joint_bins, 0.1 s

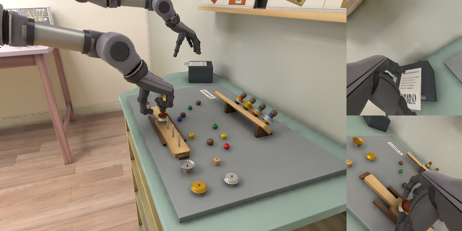R joints -26 21 100 19 -37 2, 326 -383 53, 0 0 -100, 100 5 0, 16, tips 16 24 109, 23 68 110, 5 43 74, -11 40 66, -27 38 59. L joints 31 -18 51 156 48 -165, 622 -26 130, 0 0 -100, -100 0 0, 96, tips 15 12 123, 26 -105 124, 5 -106 125, -16 -106 122, -40 -102 103. Torso joints 650. Base. Camera 97 -961 351, 39 81 -45, 90 -44 -2

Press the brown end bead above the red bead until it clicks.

128 126 126 128 130 126 43 128 128 128 128 128 128 128 128 128 128 128 128 128 128 128 127 128 129 128 128 128 255 128 128 128 128 128 128 128 128 128 128 128 128 128 128 128 128 128 128 128
